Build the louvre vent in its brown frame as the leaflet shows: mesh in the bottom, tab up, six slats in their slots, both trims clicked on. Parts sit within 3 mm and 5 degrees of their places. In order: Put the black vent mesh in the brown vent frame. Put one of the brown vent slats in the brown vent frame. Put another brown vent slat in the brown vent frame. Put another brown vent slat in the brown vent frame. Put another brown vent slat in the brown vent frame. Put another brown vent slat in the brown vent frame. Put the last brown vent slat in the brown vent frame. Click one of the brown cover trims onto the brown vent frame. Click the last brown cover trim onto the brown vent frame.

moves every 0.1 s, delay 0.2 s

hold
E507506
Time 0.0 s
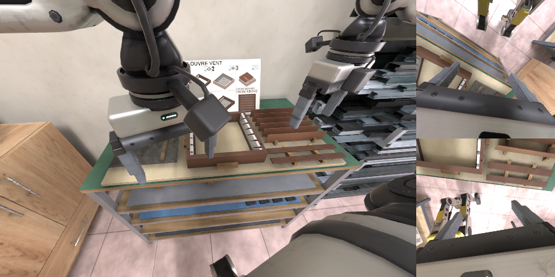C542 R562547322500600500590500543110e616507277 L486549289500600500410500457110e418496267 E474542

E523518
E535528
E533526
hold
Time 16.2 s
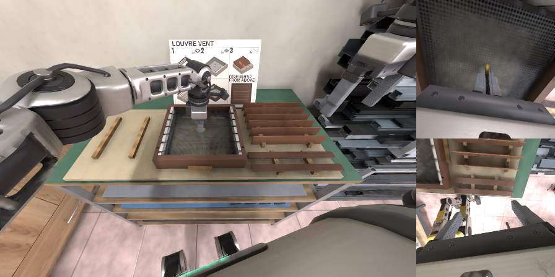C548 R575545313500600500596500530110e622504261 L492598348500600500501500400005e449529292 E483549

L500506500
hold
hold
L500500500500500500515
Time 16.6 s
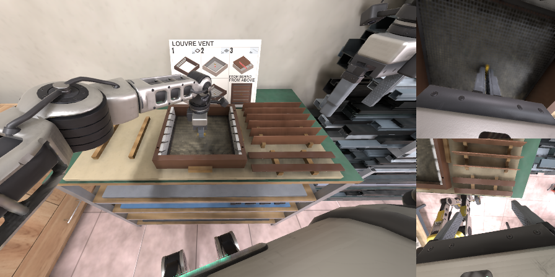C548 R575545313500600500596500530110e622504261 L493603348500600500501500400005e450533292 E483549

L500497500
L500490500
L500482500
L499469500500499500500
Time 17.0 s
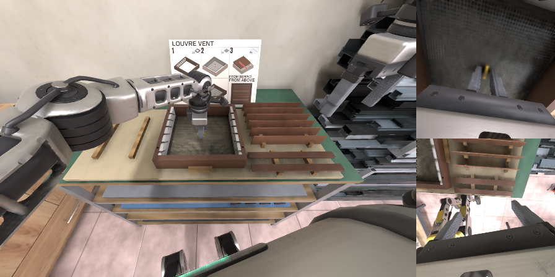C548 R575545313500600500596500530110e622504261 L493602348500600500501500400020e450532292 E483549

L496458499500497500500
L487459497500492500500
L477467495499487500500
L472478494499484500500
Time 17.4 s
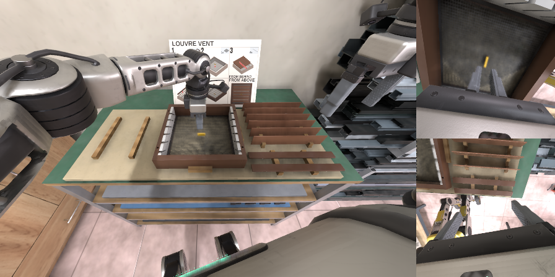C548 R575545313500600500596500530110e622504261 L491587348500600501505501400020e447525292 E483549

L471487494500482500500
L470491494500482500500
L470492494499482500500
L470492494499482500500
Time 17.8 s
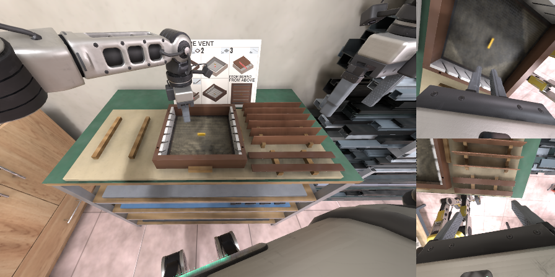C548 R575545313500600500596500530110e622504261 L479579345500600501530501404020e434517290 E483549

L470492494500482500500
L471492493500482500500
L471492494500482500500e478489489
L470492494500483500500
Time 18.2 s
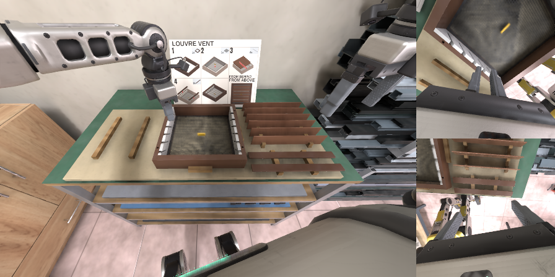C548 R575545313500600500596500530110e622504261 L465575342500600500555500417020e422513287 E483549

L470492494499483500500
L470492494499482500500
L470492494500482500500
L471492494500482500500
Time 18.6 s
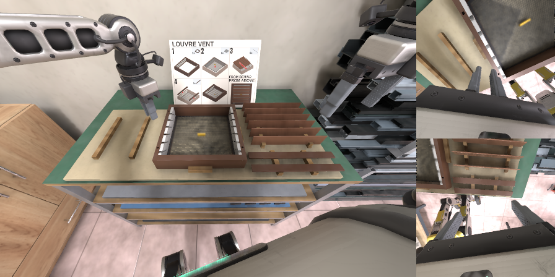C548 R575545313500600500596500530110e622504261 L452572340500600500576500435020e412510281 E483549

L471492494499482500500
L470492494500482500500
L470492494500483501500
L471492494500483501500
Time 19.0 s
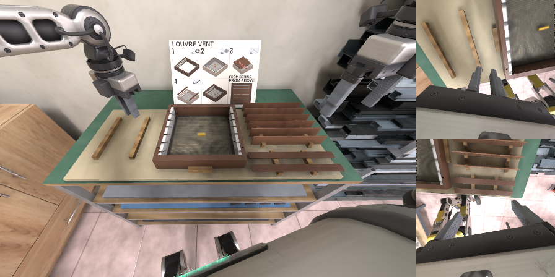C548 R575545313500600500596500530110e622504261 L439568337501600500591499458020e403507275 E483549

L471492494500482500500
L471492494500483500500
L473493494499484500500
L480494496499488500500
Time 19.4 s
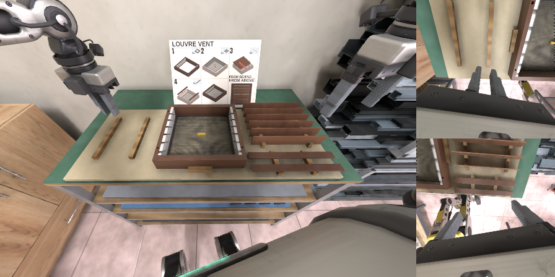C548 R575545313500600500596500530110e622504261 L426564334500600500599500485020e397506269 E483549

L487496498500492500500
L494498499
hold
hold
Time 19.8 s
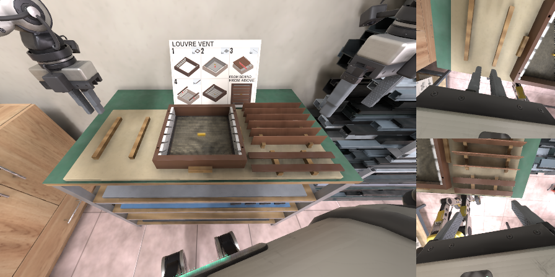C548 R575545313500600500596500530110e622504261 L418562332500600500600500501020e393505265 E483549

hold
R500500501500501501500
R500501503500503502500
R501503505499505503500e502507502
R501504508499508505500e503512504 Le501497500
R501506511499511507500e503514505
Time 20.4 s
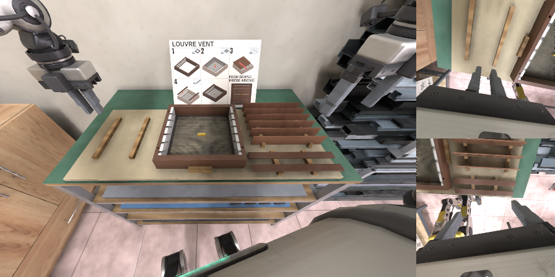C548 R575545314498600500596502528110e622505261 L418562332500600500600500501020e393505265 E483549

R501508513498513508500e503515506
R501510516497515509500e503518508
R500513519495517510500e502520512 L500500500
R499515521494518511500e501522514
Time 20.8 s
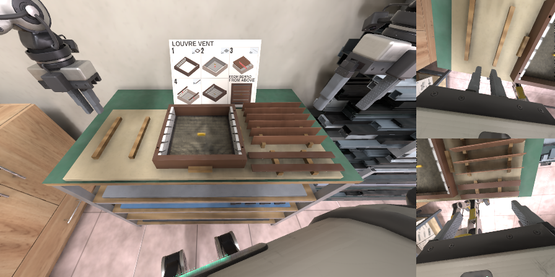C548 R575547319488599498599512512110e623510263 L418562332500600500600500501020e393504265 E483549

R497517523493519510500e500522515
R495520525492520509500e498521519
R493522526490520508500e496520522
R491523527489520506500e492518525
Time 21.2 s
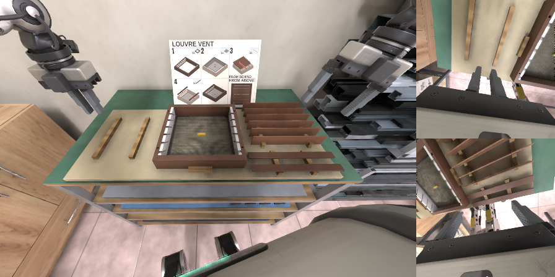C548 R575554328471596495595527483110e624520269 L418562332500600500600500501020e393504265 E483549

R489524528488520504500e490516527 Le501499500
R488524528488519502500e489513528
R487522529489519499500e486508530
R487523528489519496500e484504530
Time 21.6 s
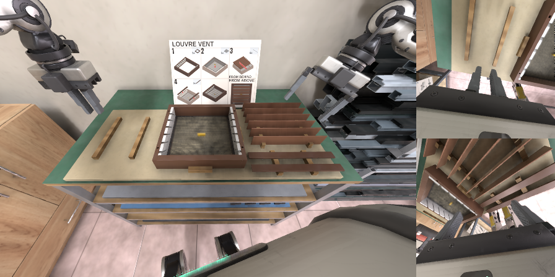C548 R571565340460591489581530450110e620529280 L418562332500600500600500501020e393504265 E483549

R489519528490519494500e482499529
R492516528491518492500e481495528
R494513528493518490500e480490526 Le501500500
R498508528495518488500e480488523 Le501501500
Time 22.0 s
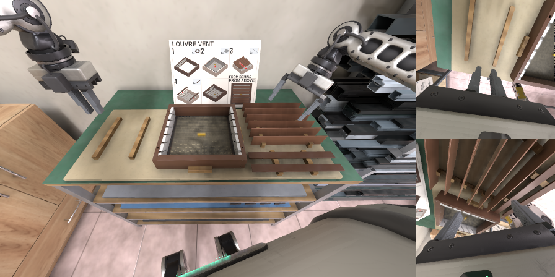C548 R565574353460591485563515424110e613531293 L418563332500600500600500501020e393504265 E483549

R502503527497517488500e480486520
R505499526499517487500e481482516
R508495525501516487500e482481514
R511490523502515488500e484484511
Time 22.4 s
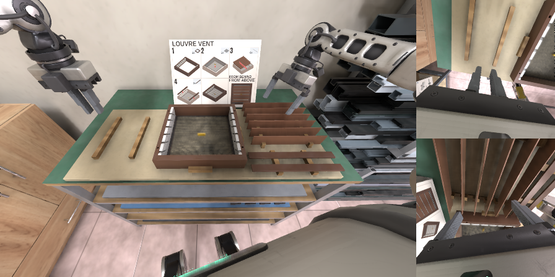C548 R564578365472595486541499409110e604526304 L418562332500600500600500501020e393504265 E483549

R512488521503514489500e486484508
R512487519504513490500e487483507
R511486517504511491500e488484505
R510487513504509493500
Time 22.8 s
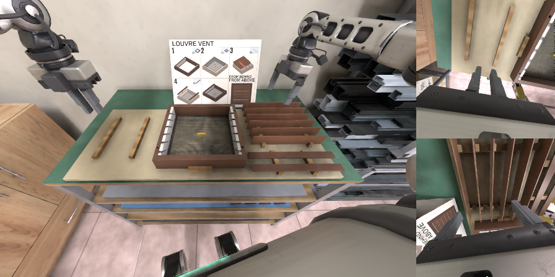C548 R569574375488599493518495402110e596517310 L418562332500600500600500501020e393504265 E483549

R508490509503507494500
R506493506502504496500
R503496504501502498500
hold
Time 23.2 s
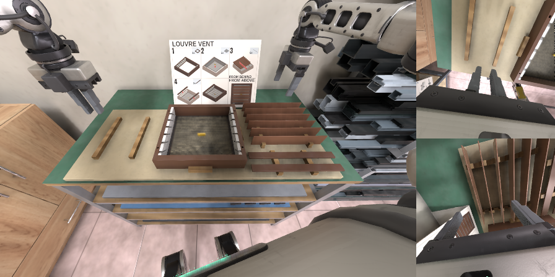C548 R573568382498600500503500400110e592513312 L418562332500600500600500501020e393504265 E483549

hold
R500508501500500500460
R500517504500500500460
R500529508500500500460
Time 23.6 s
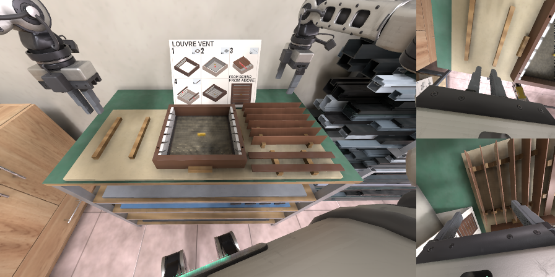C548 R574567383500600501501501400110e591512312 L418562332500600500600500501020e393504265 E483549

R499539511501500501460
R500538512501500501470
R500531510
R499518506
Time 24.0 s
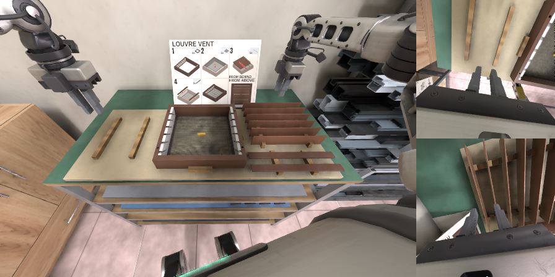C548 R574580386500600501501501400030e589518315 L418562332500600500600500501020e393504265 E483549

R500507503
R500502501
hold
hold
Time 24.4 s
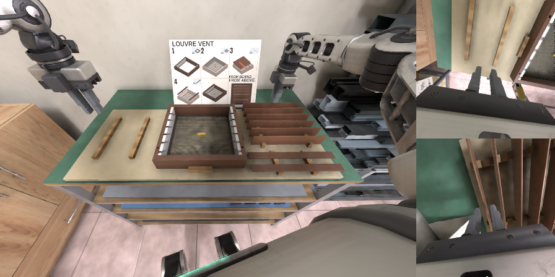C548 R574588389499600501501501400022e585523317 L418562332500600500600500501020e393504265 E483549

hold
R500505500
R501512500
R501515500499499499500e494504503
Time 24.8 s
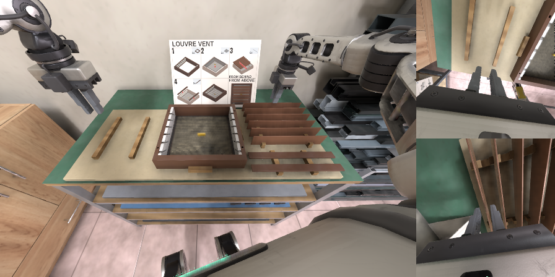C548 R574589389499600501501501400022e585523317 L418562332500600500600500501020e393504265 E483549

R500513501
R500507501
hold
hold
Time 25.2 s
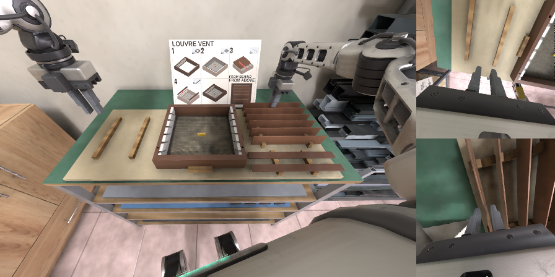C548 R574595389500600500502500400022e583525318 L418562332500600500600500501020e393504265 E483549

R499500500500500500478
hold
R500500500
hold
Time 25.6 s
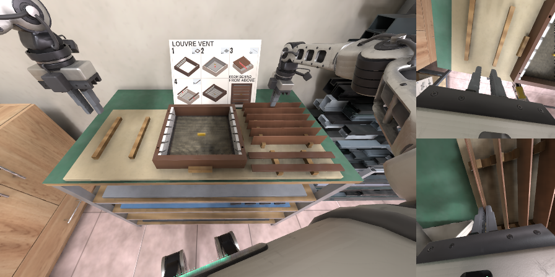C548 R574595389500600501501501400002e583525318 L418562332500600500600500501020e393504265 E483549

R500498500
R500492500
R500482500
R498467499
R493458497502500500500
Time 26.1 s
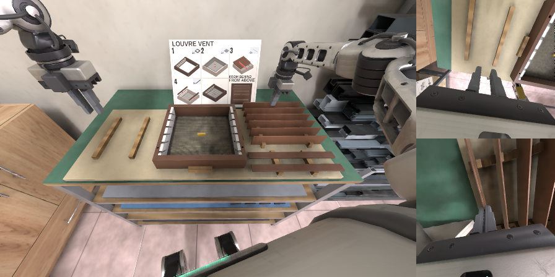C548 R574593389500600501502501400002e583524318 L418562332500600500600500501020e393504264 E483549

R480470492505500500500
R467488487508500500500
R459498484511500500500
R454500482513500501500
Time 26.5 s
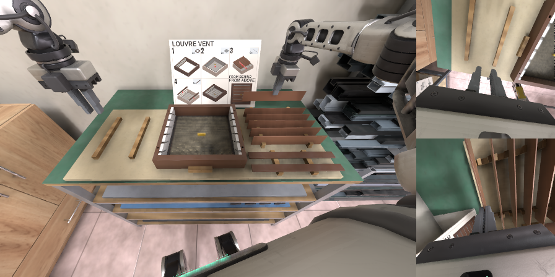C548 R570579387500600505501505400002e587517315 L418562332500600500600500501020e393504265 E483549

R451501481513500501500e507490493
R451502481513500501500e499490498
R451502480513500501500e494492502
R451502480513500501500e488493506
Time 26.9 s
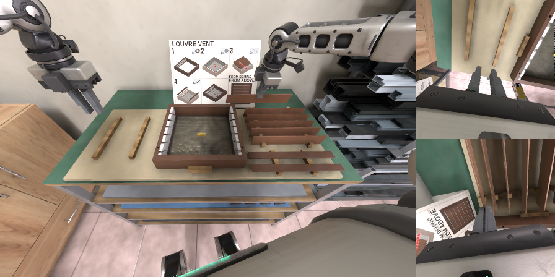C548 R550579380500597524501524403002e593512311 L418562332500600500600500501020e393504265 E483549

R451501481513500500500
R452501481513500500500
R452501481513500501500
R452501480513500501500
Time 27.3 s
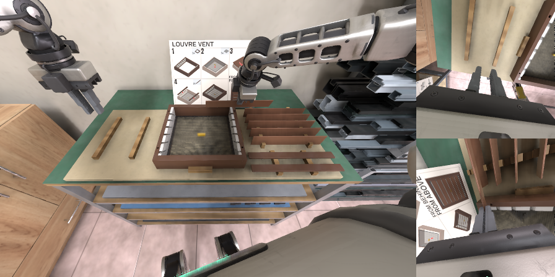C548 R528580371500590543502543410002e588509313 L418562332500600500600500501020e393504265 E483549

R451500480513500500500e457495514
R451500481513500500500e451497513
R459504487512500501500e456503510
R471508496508500501500
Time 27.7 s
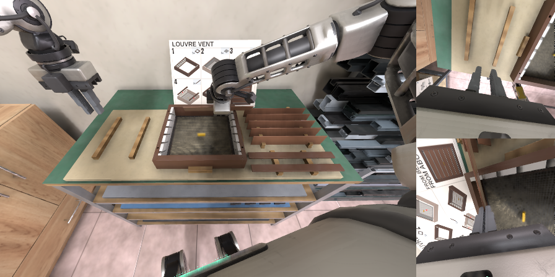C548 R506580362499580560502560420002e572507319 L418562332500600500600500501020e393504265 E483549

R484509503504500500500
R494506505502500500500
R500505504
R501503503
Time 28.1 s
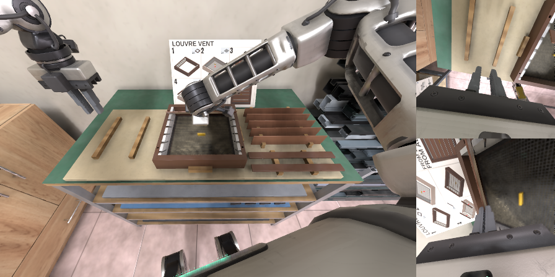C548 R493583359499571570501570429002e557509322 L418562332500600500600500501020e393504265 E483549

hold
R500501501
hold
hold
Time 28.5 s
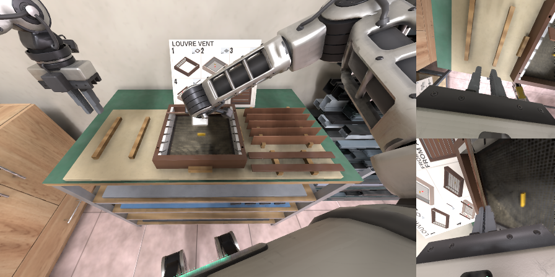C548 R493584361499571571501571429002e557510323 L418562332500600500600500501020e393504265 E483549

hold
R499501502
R499504506
R500508509
R500512512
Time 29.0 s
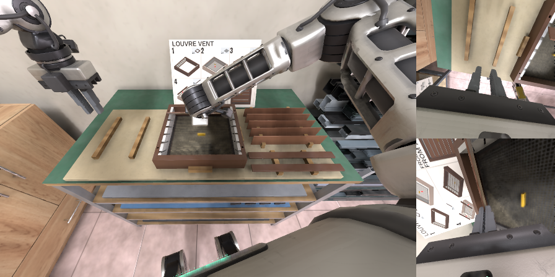C548 R493585361499571571501571429002e556511323 L418562332500600500600500501020e393504265 E483549

R500515515
R500517517
R500514514
R501510510
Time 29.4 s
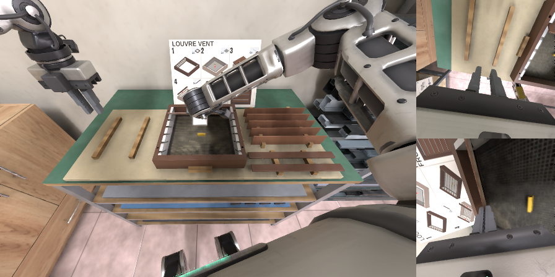C548 R492590367499571571501571429002e555514324 L418562332500600500600500501020e393504265 E483549

R500505505
R500502502
R500501500500500500500
hold
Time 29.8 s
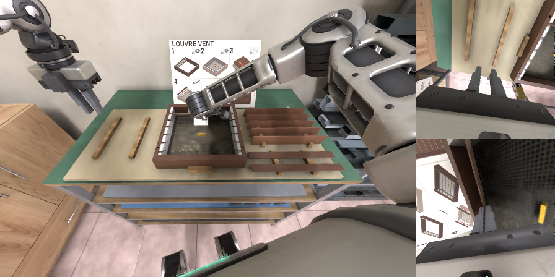C548 R493594371499571571501571429002e554518324 L418562332500600500600500501020e393504265 E483549

R500501500500500500510
hold
hold
hold
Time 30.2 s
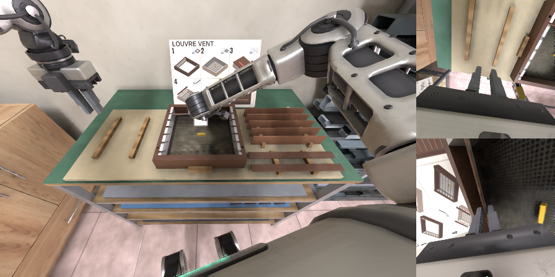C548 R493595371499570571501571430012e554518324 L418562332500600500600500501020e393504265 E483549

R500498499
R500493494
R501487488499500500510
R507479481497500500500
R517475478495500500500e522478494
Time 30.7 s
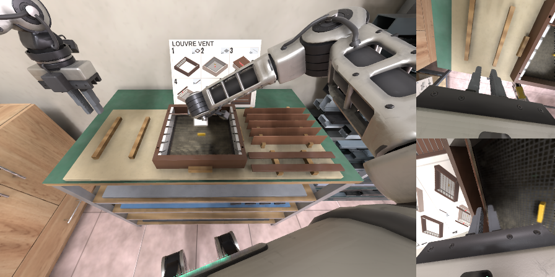C548 R492593370499570571501571430012e554517324 L418562332500600500600500501020e393504264 E483549

R533484489491500500500e536481491
R547496504487501500500
R553502511485501500500
R553501511485500500500e550509484
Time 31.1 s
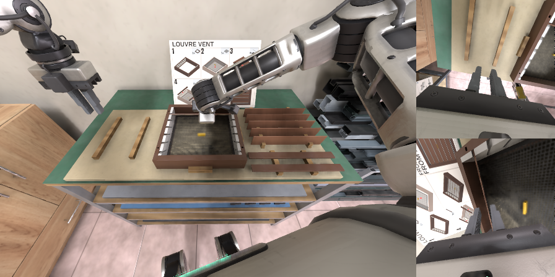C548 R501585363499576565501565424022e565510322 L418562332500600500600500501020e393504265 E483549

R553501511486500500500
R554502511486500499500
R552501511485500499500
R552500511485500500500
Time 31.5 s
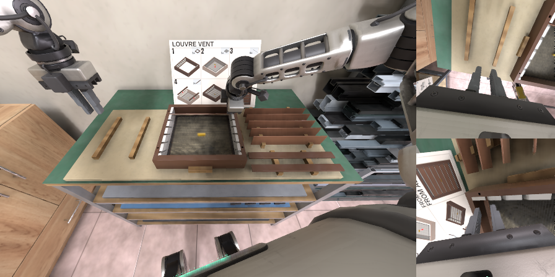C548 R524585368499588547500547412022e586512315 L418562332500600500600500501020e393504265 E483549

R553500511486499500500
R553501510486499499500
R552500510485500499500
R550500510486500499500
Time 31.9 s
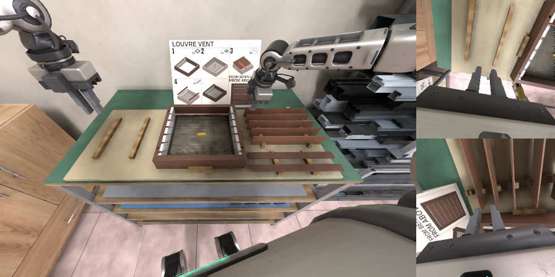C548 R548586373499597526501526403022e597515309 L418562332500600500600500501020e393504265 E483549

R543504509488500500500
R533508507491500500500
R518507504495499499500
R506504501
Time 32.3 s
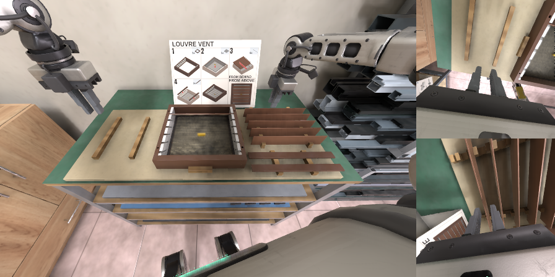C548 R569586377499600505501505400022e597518309 L418562332500600500600500501020e393504265 E483549

hold
hold
hold
R500507501
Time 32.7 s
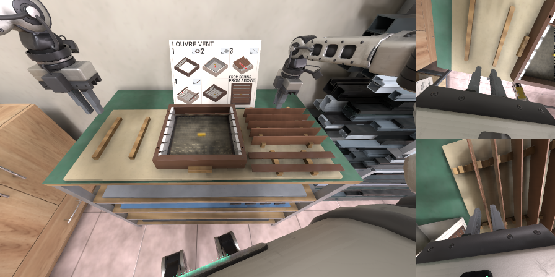C548 R574588378500600500502500400022e596520310 L418562332500600500600500501020e393504265 E483549

R500513501e497501502
R500515500
R500513501
R500509500
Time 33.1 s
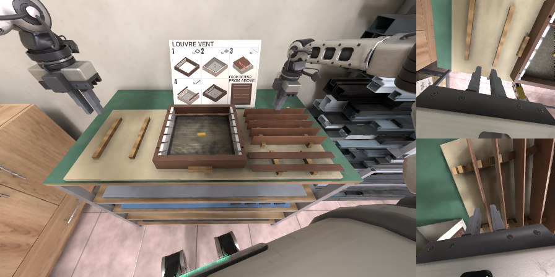C548 R574591378500600500501500400022e595520311 L418562332500600500600500501020e393504265 E483549

hold
hold
R500500500500500500478
hold
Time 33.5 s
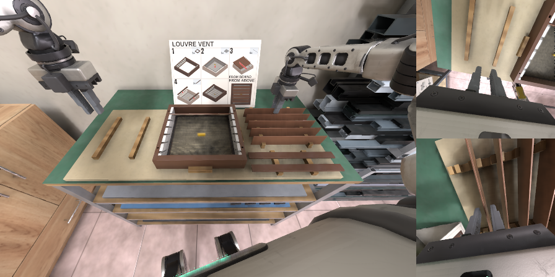C548 R574595378500600500502500400022e594521312 L418562332500600500600500501020e393504265 E483549

R500500500
hold
R500498500
R500492500
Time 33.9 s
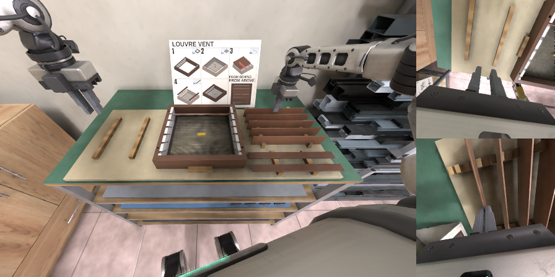C548 R574595379500600500502500400002e594521312 L418562332500600500600500501020e393504265 E483549

R500482500
R498467499
R492459497502500500500
R476470491506500500500
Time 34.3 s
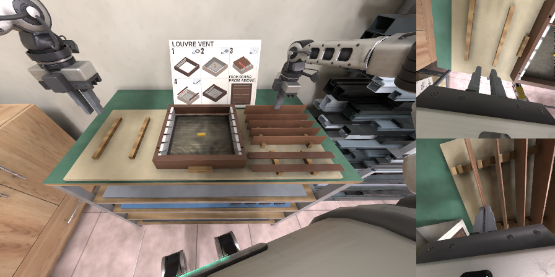C548 R574589378500600500501500400002e595520311 L418562332500600500600500501020e393504265 E483549

R461487485510500500500
R453497483513500500500
R451501482514500501500e504494495
R451502481513500501500e497491500
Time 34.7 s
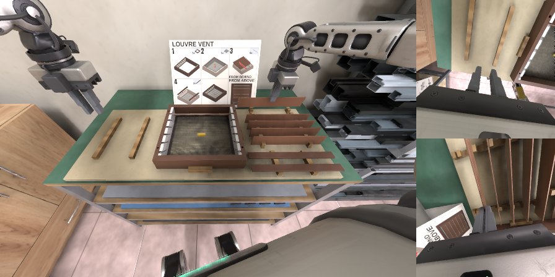C548 R562579374500599512501512401002e599515307 L418562332500600500600500501020e393504265 E483549

R451502481513500501500
R451501481513500500500
R452501481513500500500
R452501481513500501500
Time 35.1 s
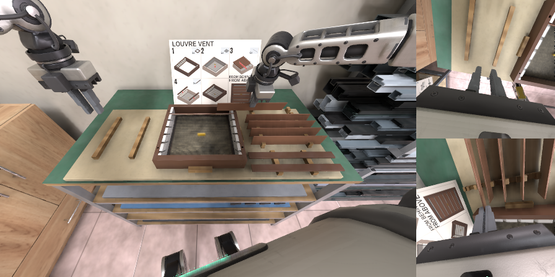C548 R540579365500594533501533406002e598511307 L418562332500600500600500501020e393504265 E483549

R452501481513500501500
R452501481513501501500e460492519
R451501481513500500500
R451500481513500500500
